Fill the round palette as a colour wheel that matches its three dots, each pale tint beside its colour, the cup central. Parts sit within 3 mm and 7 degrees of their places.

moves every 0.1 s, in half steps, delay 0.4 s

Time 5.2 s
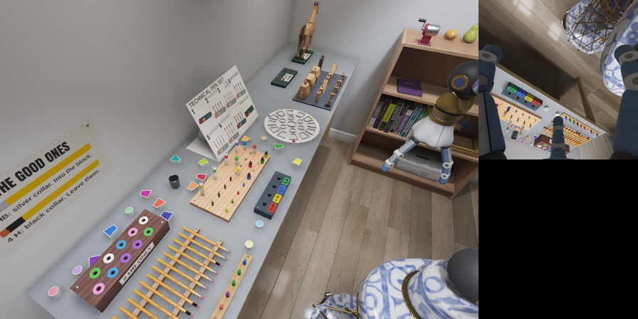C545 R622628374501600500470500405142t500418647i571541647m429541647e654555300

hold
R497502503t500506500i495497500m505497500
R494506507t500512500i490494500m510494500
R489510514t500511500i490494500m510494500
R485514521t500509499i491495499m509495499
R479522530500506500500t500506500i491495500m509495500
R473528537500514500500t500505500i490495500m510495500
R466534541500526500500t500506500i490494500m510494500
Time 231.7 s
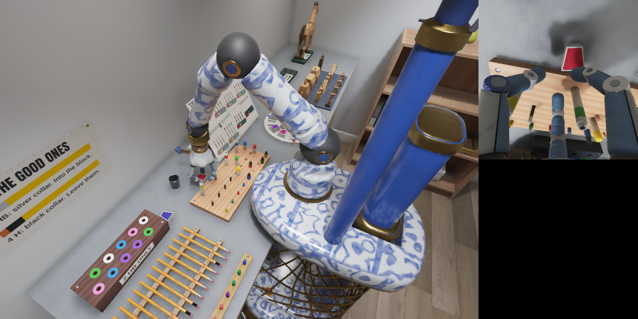C545 R467694418500600500571500570038t500473647i523514647m476513647e499561390

R492506500
R482502500
R473502502
R469502501i501499501
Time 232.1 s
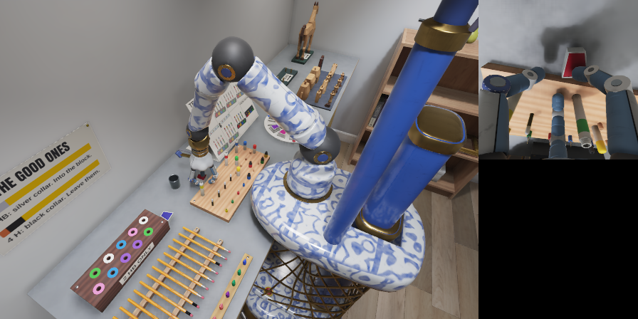C545 R467698418500600500571500570040t500472647i524515647m476514647e497564392

R473502500i502499501
R479502501
R490502500i503500501
R496502499i504501501
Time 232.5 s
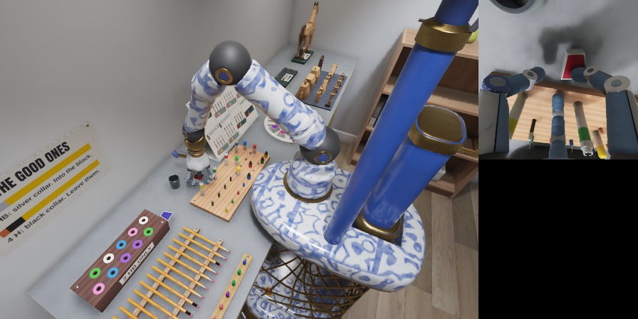C545 R463698418500600500571500570039t500472647i523514646m476514647e495566391

hold
hold
hold
Ri504501502
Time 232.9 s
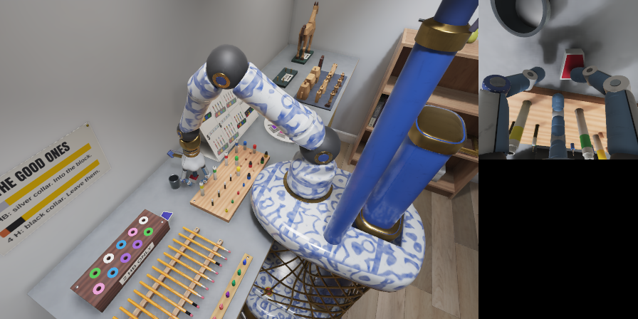C545 R459698419500600500571500570039t500472647i523513646m476514647e493568390

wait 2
R500502500
Ri503502502
R500498500i503502501
R500492500
R499488504
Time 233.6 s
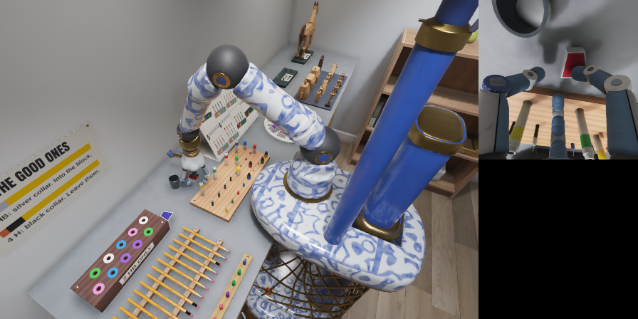C545 R459698419500600501571500570040t500472647i525513647m476514647e493567390

R498488510i498500500
R491492519i497499499
R485498527500498500500
R487506528
R494514517
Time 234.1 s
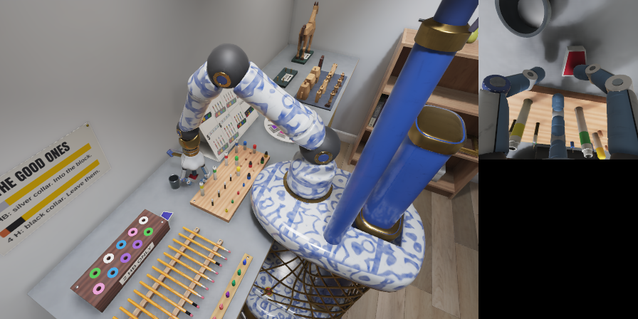C545 R459697419500600500571500570042t500472647i527515648m476514647e494567390

R496516507
R498518501
R500516500
R500510500
